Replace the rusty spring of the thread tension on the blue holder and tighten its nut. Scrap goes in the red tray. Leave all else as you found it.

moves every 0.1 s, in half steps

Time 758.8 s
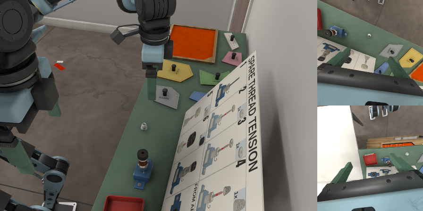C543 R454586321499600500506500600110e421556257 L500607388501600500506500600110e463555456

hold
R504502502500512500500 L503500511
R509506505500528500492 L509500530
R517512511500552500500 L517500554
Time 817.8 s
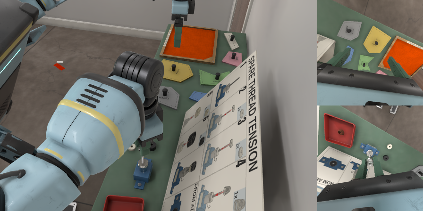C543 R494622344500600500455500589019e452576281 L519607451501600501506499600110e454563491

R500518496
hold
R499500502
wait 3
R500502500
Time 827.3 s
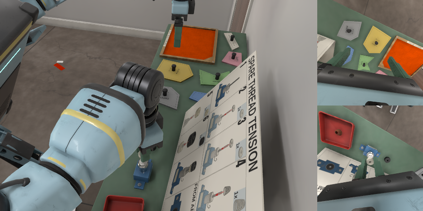C543 R494628343500600500455500589021e452579280 L519607451501600501506499600110e454562491

R500512500
R500512500
R500510500
R500510500
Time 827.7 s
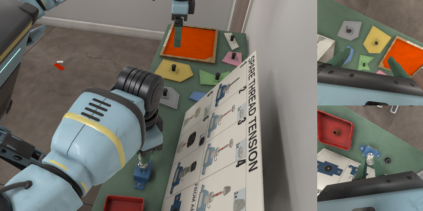C543 R494630343500600500455500589021e452580280 L519607451501600501506499600110e454562491

R500508500
hold
hold
R500502500500500500513
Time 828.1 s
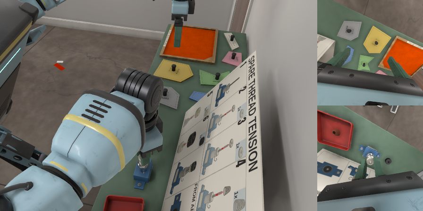C543 R494631343500600500455500589022e452580280 L519607451501600501506499600110e454562491

hold
hold
hold
R500490500
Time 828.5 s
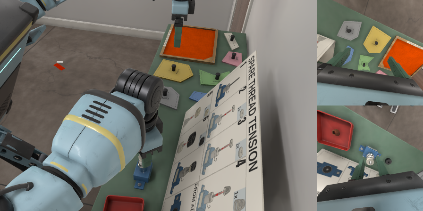C543 R494631343500600500455500589034e452580280 L519607451501600501506499600110e454562491

R500476500
R501462503
R501456507
R505466521500500500503
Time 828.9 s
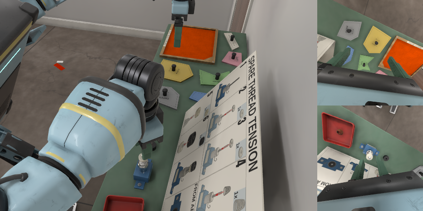C543 R494623344500600501455500589034e452577280 L519607451501600501506499600110e454562491

R510490537
R516516556499500502504
R519532571e532506564
R518540573e527512564
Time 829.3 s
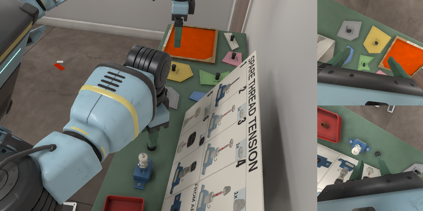C543 R498627357499600500455500589040e457577291 L519607451501600501506499600110e454563491

R515544562e520518551
R510550541
R506556519
R502552505501500498503
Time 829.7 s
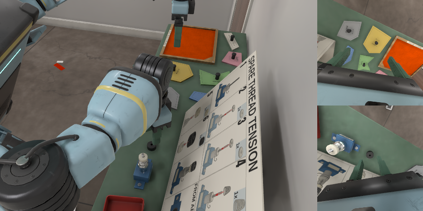C543 R500638365499600500456500590040e460582300 L519607451501600501506499600110e454563491

R500542500
R500526500
R500512500
hold
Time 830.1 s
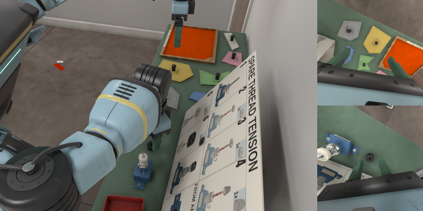C543 R500643365500600500456500590043e461586299 L519607451501600501506499600110e454563491

hold
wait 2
R498510499500500500495
R496520498500500500494
R497524496
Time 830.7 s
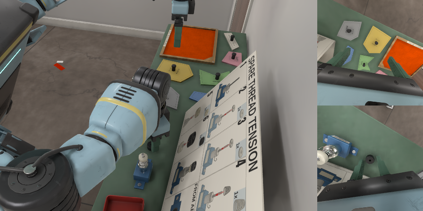C543 R499646365500600500456500590037e461587299 L519607451501600501506499600110e454563491

R499522497
R500514500
R499506502
hold
hold
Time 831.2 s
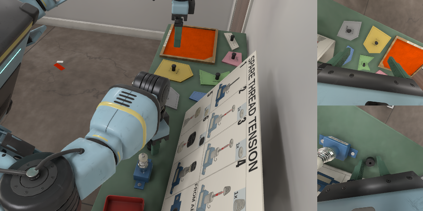C543 R499648365500600500456500590037e461588299 L519607451501600501506499600110e454563491

R500498500500500500478
hold
hold
hold
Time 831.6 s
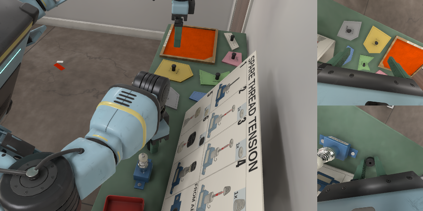C543 R499648365500600500456500590026e461588299 L519607451501600501506499600110e454563491

R500498500
R500484500
R500468500
R501454498
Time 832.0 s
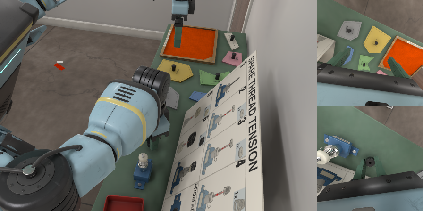C543 R499644365500600500455500590026e460586299 L519607451501600501506499600110e454563491

R501444498
R500440496500498500500
R497444489500494500500
R490448468500488500500
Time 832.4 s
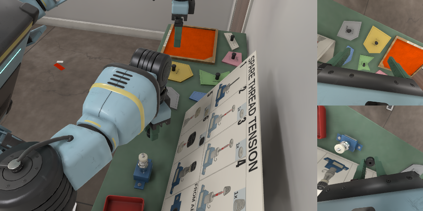C543 R499631363500600500452500588026e460581298 L519607451501600501506499600110e454563491

R486452445498482499500
R485456431500476500500e475474441
R484462428499474502500
R487478439499478502500
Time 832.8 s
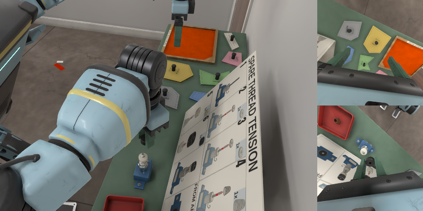C543 R495622348500600500438500578026e454575286 L519607451501600501506499600110e454562491

R489498456499484502500
R494512477498490499500
R497522489
R499518497
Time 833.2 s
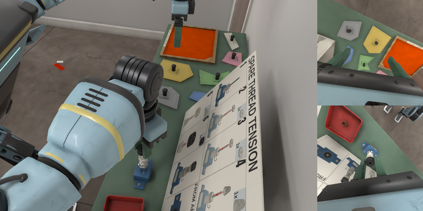C543 R494624343500600500433500574026e452577280 L519607451501600501506499600110e454562491

hold
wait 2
R500500500
R500504500
R500506500
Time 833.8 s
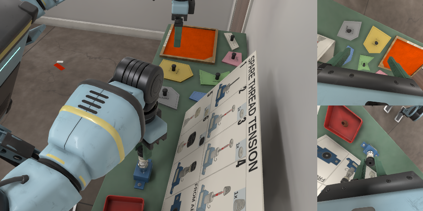C543 R494626343500600500433500574026e452578280 L519607451501600501506499600110e454562491

R500508500
R500508500
R500508500
R500508500
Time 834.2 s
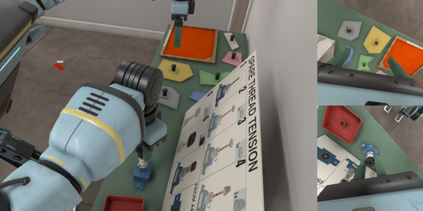C543 R494627343500600500433500574026e452579280 L519607451501600501506499600110e454562491

R500510500
hold
R502504501500500500500
hold
hold
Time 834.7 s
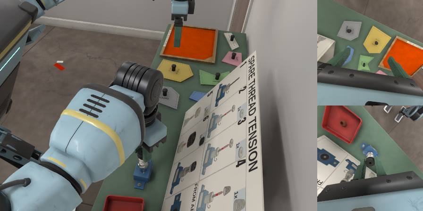C543 R494628343500600500433500574026e452579280 L519607451501600501506499600110e454562491

R502504501500524500500
R502504501502552501500
R502504501502580501500e499492497
R502506501502604501500
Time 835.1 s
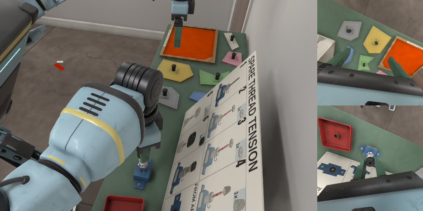C543 R494628343500600500473500596026e452578280 L519607451501600501506499600110e454563491

R503506499502614501500
R503506499502616501500
R503506499502616501500e496490498
R501506498502618501500
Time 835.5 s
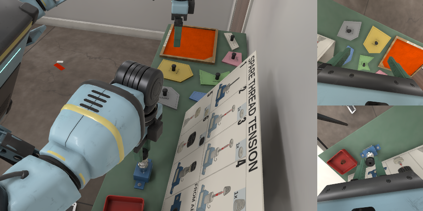C543 R494628344500600499556501583026e452576281 L519607451501600501506499600110e454563491

R501506498502618501500
R502506496503616499500
R502506496503616499500e496490498
R500506496502616501500
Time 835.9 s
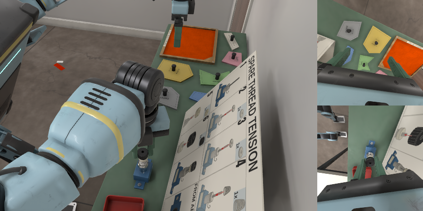C543 R494628344500600500600500510026e451574281 L519607451501600501506499600110e454563491

R500506496502616501500
R500506496500616500500e496490498
R497506496499616502500
R497506496501616503500e497486501
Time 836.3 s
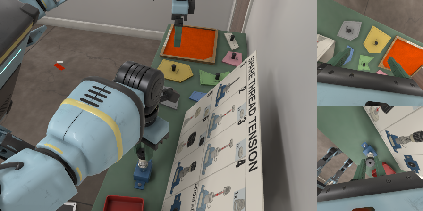C543 R494628344500600500579500438026e451572281 L519607451501600501506499600110e454563491

R497506496501616503500
R497506496501616503500
R496506498501616503500
R496506498501616503500e494484499
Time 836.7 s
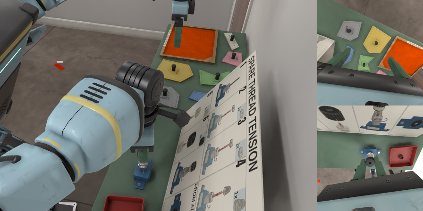C543 R495628344501600500504500400026e450569281 L519607451501600501506499600110e454563491

R496506498504616502500
R496506498504618502500
R496506500501618503500
R496506500501616503500e497484505
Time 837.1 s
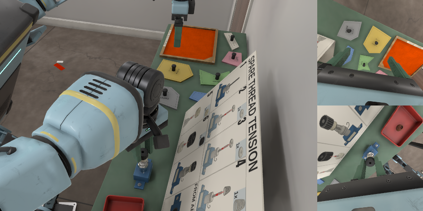C543 R495628343501600499419500442026e450566282 L519607451501600501506499600110e454563491

R497506501502616501500
R497506501502610501500
R497506501502592501500
R497506501502568501500e496488503
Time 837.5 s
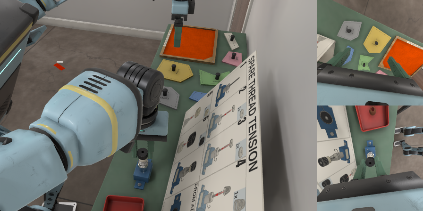C543 R494628343500600499401500512026e449563283 L519607451501600501506499600110e454563491

R497506501502536501500
hold
hold
R500500500500500500500
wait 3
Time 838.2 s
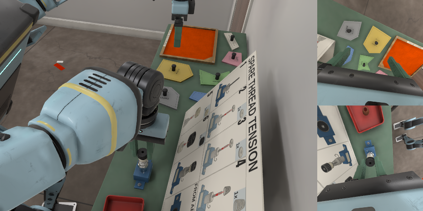C543 R494628343500600500402501522026e448561283 L519607451501600501506499600110e454563491

R500502500500476500510
R499506502500448500508
R499504502500420500500
R500500500500398500500
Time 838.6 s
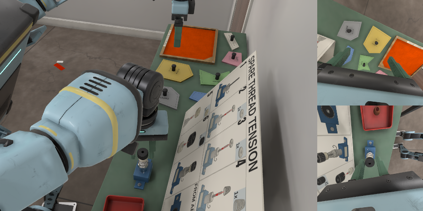C543 R494628344500600500400500496034e449564282 L519607451501600501506499600110e454563491

R501500498500386500500
R500500500498384499500e502512496
R500500500498384499500
R499498502498384499500
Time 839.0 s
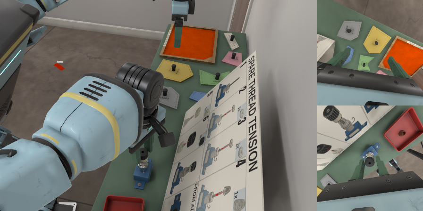C543 R494628343500600500447500415034e450567282 L519607451501600501506499600110e454563490

R500500500500384500500
R500500500500384500500e502512496
R500500500500386500500
R500500500498386499500
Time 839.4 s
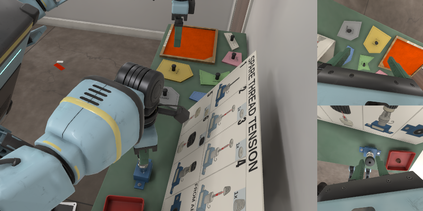C543 R494628343500600500531500405034e450570281 L519607451501600501506499600110e454563490

R500502500499384497500
R502500501501384498500e501508498
R500500500500384500500
R500498500498384499500
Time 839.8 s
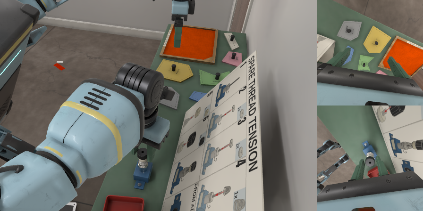C543 R494628344500600500593500463034e451573280 L519607451501600501506499600110e454563490

R500500500498386499500
R500500500498386499500e501508498
R501500498500384500500
R500498500500384500500
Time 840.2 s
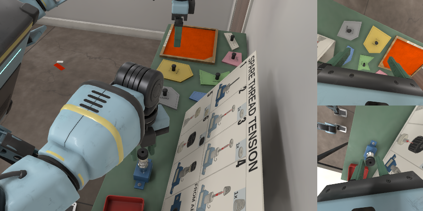C543 R494628343500600500593500538034e451576280 L519607451501600501506499600110e454563490

R500502500498386499500e502506501
R500500500498384499500
R500498500498384499500
R500500500498384499500
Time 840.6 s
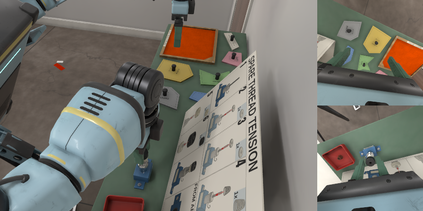C543 R494628343500600500520500598034e452578280 L519607451501600501506499600110e454563491

R500500500500386500500
R500500500500388500500e502504501
R500500500498408499500
R500498500498440499484
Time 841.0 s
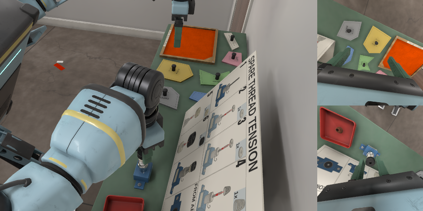C543 R494628343500600500444500583034e452579280 L519607451501600501506499600110e454563491

R500498500500490500500
R500500500500538500500
R500500500502580501500
R500500500502606501500e500492500
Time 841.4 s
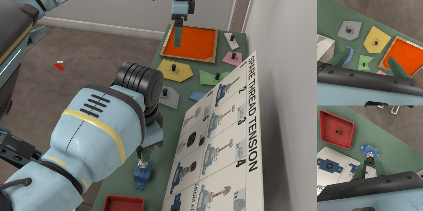C543 R494628343500600500462500593025e452579280 L519607451501600501506499600110e454563491

R501500498502616501500
R501500498502618501490e497486501
R501500498502618501500
R501500498502618501500
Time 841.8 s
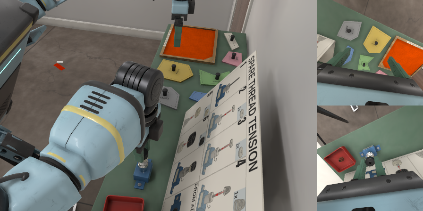C543 R494628344500600499548500588025e452577280 L519607451501600501506499600110e454563491

R501502498502616501500
R501502498502618501500e496490498
R499502497502618501500
R499502497502618501500
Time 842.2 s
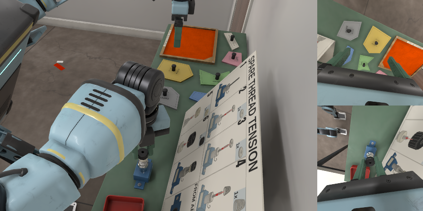C543 R494628344500600500598500519025e451575281 L519607451501600501506499600110e454563491

R499502497500616500500e497486501
R499502497500616500500
R499502497500618500500
R499502497502618501500e496484500
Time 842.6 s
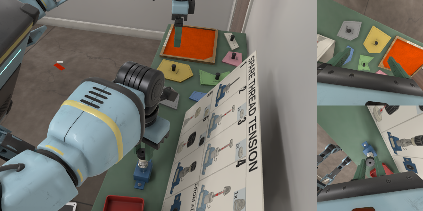C543 R494628344500600500583500445025e451572281 L519607451501600501506499600110e454563491

R497502496502618501500
R497502496501616503500
R496502498501616503500
R496502498501616503500e498486504
